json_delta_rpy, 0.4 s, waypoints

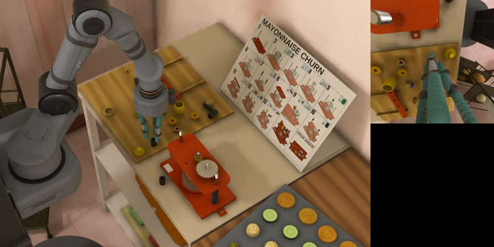R 419 -8 880, 0 0 -100, -79 -61 0, 24. Base. Camera -110 -977 2265, 35 53 -77, 83 -55 0

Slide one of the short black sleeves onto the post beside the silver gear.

{"arm": {"position": {"x": -0.3, "y": 0.2, "z": -2.7}, "rotation": {"roll": 0.0, "pitch": -0.1, "yaw": 0.0}}}
